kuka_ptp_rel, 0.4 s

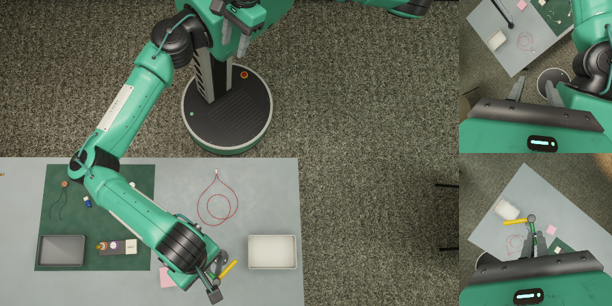R joints 88 69 -55 90 -105 104 6, 609 -552 530, 37 -11 -92, 12 -98 17, 7. L joints 120 -6 -58 111 -71 94 40, 230 -162 624, 18 -32 -93, -98 -7 -17, 45. Torso joints 761. Camera 544 -432 1325, -15 13 -98, 62 78 1

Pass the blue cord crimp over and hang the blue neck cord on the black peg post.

R: PTP_REL {A1 -0.54, A2 0.27, A3 -0.08, A4 0.39, A5 0.04, A6 -0.55, A7 0.21}
R: GRIP(0.0)
